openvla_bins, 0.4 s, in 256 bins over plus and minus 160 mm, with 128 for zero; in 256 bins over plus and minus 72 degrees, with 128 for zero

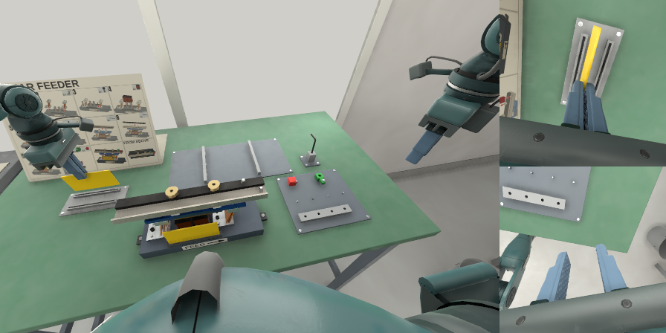R 345 -28 389, -1 71 70, 80 -41 43, 34. L -460 20 520, 1 70 71, 21 69 -69, 2. Base. Head -11 45. Camera 487, 0 -71 -71

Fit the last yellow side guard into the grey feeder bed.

128 128 128 128 128 128 78 205 127 108 127 129 127 0 128 128 128 128 128
